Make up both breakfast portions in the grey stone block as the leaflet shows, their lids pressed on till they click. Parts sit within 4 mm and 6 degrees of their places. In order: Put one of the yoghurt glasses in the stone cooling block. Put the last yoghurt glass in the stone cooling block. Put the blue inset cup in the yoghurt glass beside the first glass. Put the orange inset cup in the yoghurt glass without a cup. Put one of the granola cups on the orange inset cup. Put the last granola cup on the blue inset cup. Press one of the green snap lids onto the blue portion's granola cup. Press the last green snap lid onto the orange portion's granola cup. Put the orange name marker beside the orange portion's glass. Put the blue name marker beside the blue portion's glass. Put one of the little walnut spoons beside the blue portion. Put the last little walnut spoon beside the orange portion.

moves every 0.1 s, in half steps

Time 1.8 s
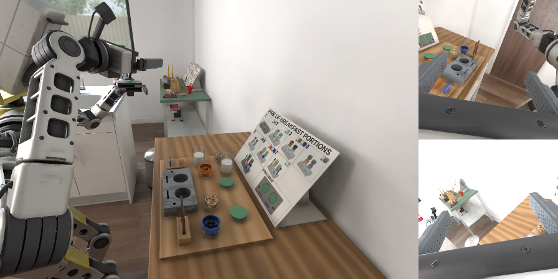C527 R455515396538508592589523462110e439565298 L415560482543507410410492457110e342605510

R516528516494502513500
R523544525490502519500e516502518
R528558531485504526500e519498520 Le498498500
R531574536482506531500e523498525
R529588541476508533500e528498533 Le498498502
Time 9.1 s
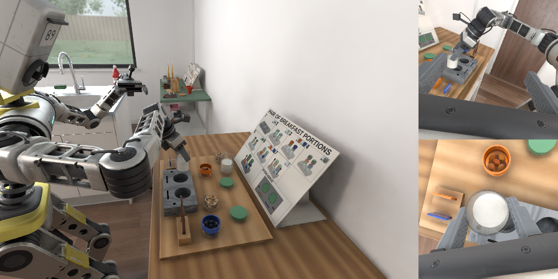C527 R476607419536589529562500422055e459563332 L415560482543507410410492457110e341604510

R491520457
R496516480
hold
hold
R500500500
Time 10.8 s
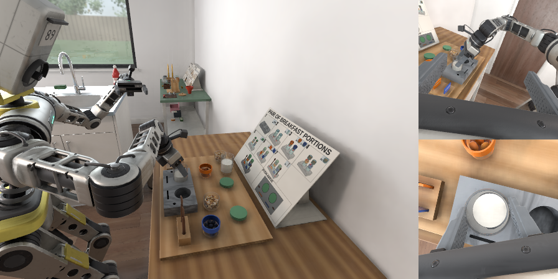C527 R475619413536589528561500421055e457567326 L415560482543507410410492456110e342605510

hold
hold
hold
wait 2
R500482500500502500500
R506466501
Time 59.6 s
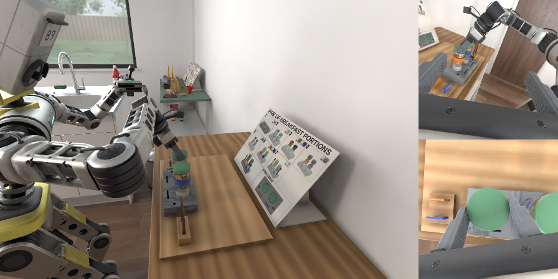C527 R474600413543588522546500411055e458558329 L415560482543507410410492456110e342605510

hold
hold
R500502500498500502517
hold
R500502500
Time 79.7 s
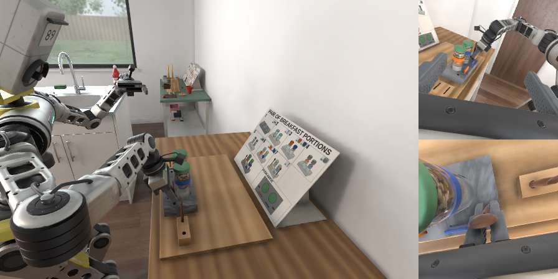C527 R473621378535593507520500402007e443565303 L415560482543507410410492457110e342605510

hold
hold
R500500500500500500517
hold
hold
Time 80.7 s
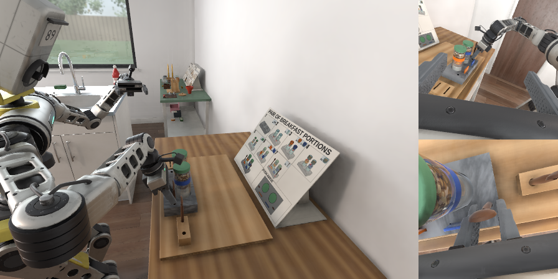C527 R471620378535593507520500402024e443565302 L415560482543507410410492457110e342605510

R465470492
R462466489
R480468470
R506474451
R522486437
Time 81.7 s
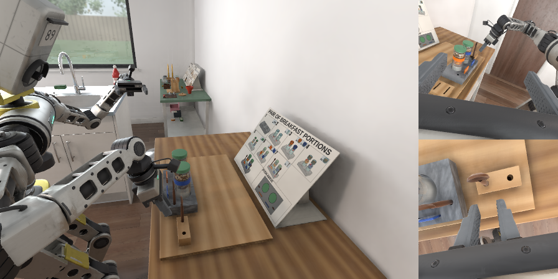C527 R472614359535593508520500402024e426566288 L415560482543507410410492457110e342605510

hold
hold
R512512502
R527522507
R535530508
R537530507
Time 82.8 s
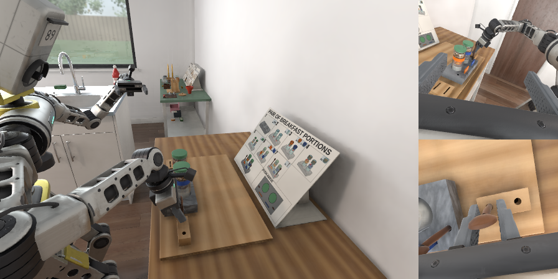C527 R481623362535593507520500402024e432566292 L415560482543507410410492456110e342605510

R500498500500500500476
hold
hold
hold
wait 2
R500480500
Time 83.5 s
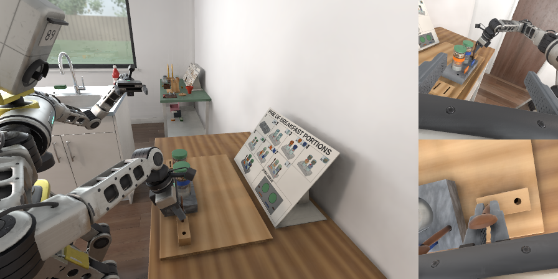C527 R481622362535593507520500402008e432566292 L415560482543507410410492457110e342605510

R500458500
R500442500
R494436499
R469440498
R444450503
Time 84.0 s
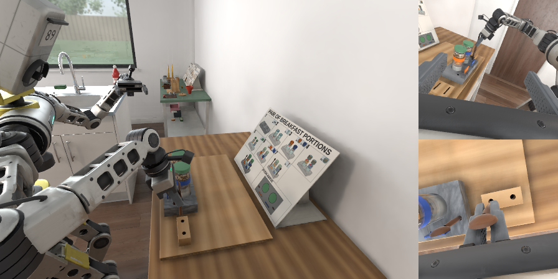C527 R479608361535593508520500402008e431565291 L415560482543507410410492457110e342605510

R433464530
R437476562
R455490588e572476564 Le502500500
R470498600e581468585
R477500606e581472599
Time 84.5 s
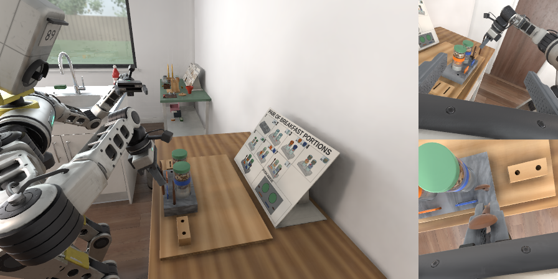C527 R465602378536593507520500402007e443560303 L415560482543507410410492457110e342605510

R477502606e572478606
R477502604
R479502603
R479502605
R483506603
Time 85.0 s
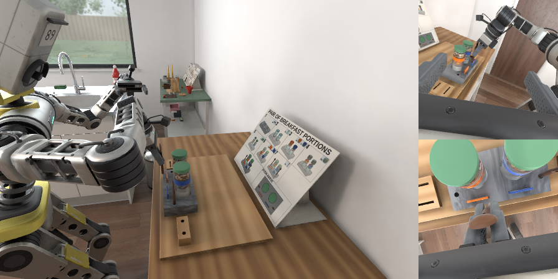C527 R459603403535593507520500402007e458555333 L415560482543507410410492456110e342605510

R501524593
R522542576
R532546546
R531538520
R519522504
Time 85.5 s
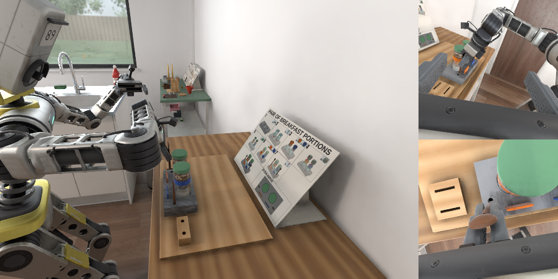C527 R463612423535593507520500402007e461559349 L415560482543507410410492457110e342605510

R508508499500500500500
hold
hold
R498508498e500496498
R498516498
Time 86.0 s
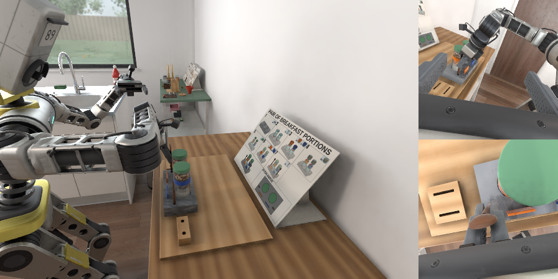C527 R464613423535593507520500402007e461560349 L415560482543507410410492457110e342605510

R500526500
R500534500
R500534500
R500528500
R500518500
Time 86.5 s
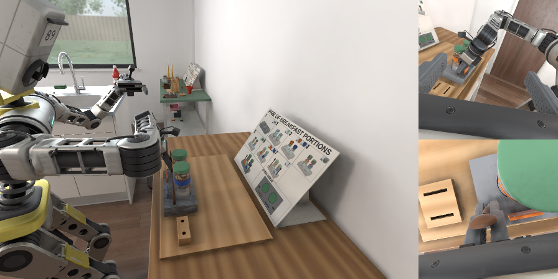C527 R464621423535593507520500402007e461563349 L415560482543507410410492457110e342605510

hold
hold
R500500500500500500516
hold
hold
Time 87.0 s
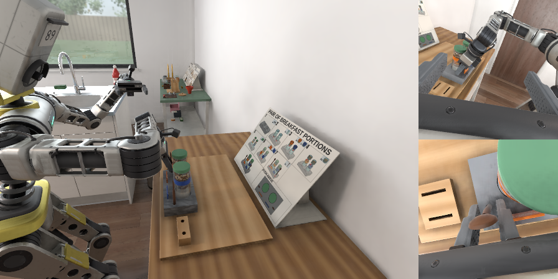C527 R464622423535593507520500402023e461564349 L415560482543507410410492457110e342605510

hold
hold
hold
hold
hold
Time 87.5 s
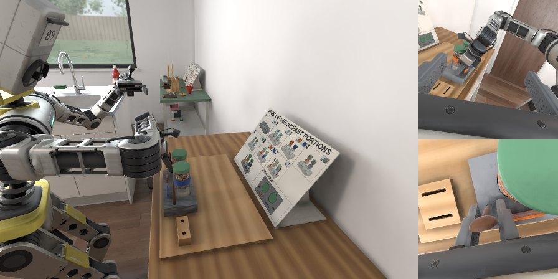C527 R464622423535593507520500402023e461564349 L415560482543507410410492457110e342605510

R483486496
R467470494500500500515
R457452491
R453440492500500500540
R450424490500500500529
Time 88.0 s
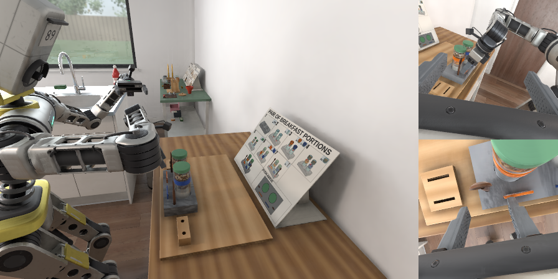C527 R455613421535593507520500402064e461559350 L415560482543507410410492457110e342605510

R450416490500500500516e495452507
R461428493e493454509
R473450495
R486476498
R496492499
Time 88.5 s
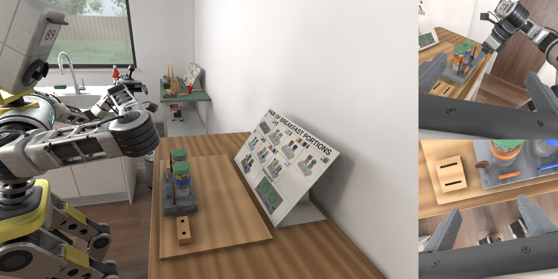C527 R447597420536593508520500402080e460550351 L415560482543507410410492457110e342605510

hold
hold
hold
R500500500
hold
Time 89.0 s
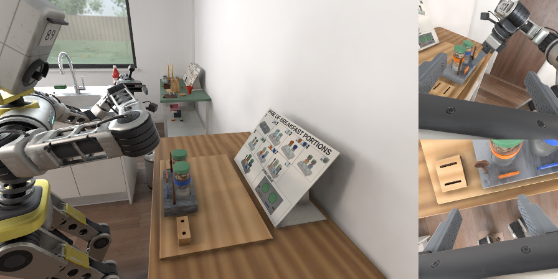C527 R446597419535593507520500402080e460550351 L415560482543507410410492457110e342605510

hold
hold
hold
hold
hold
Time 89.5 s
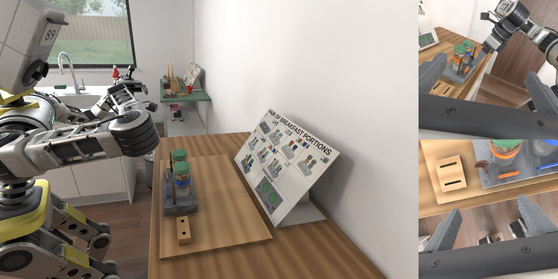C527 R446597419535593507520500402080e460550351 L415560482543507410410492457110e342605510

done
